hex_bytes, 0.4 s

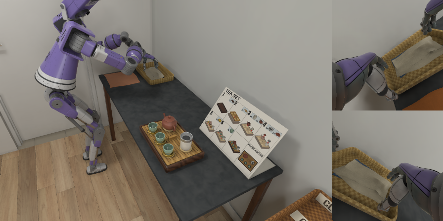R -106 757 1662, 9 100 4, 89 -9 44, 80, tips 15 -1 124, 21 94 125, 4 94 125, -13 95 122. L -222 755 1828, 1 100 0, -89 1 -45, 80, tips 15 1 124, 21 -94 125, 4 -94 126, -13 -95 122. Base. Camera 1636, 2 59 81, 100 -3 0

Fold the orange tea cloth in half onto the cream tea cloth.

7EE5947F48717FF7FD29C8008008008008008008008008008008008007A399F83A80C7FF8012B4800800800800800800800800800800800800800800800
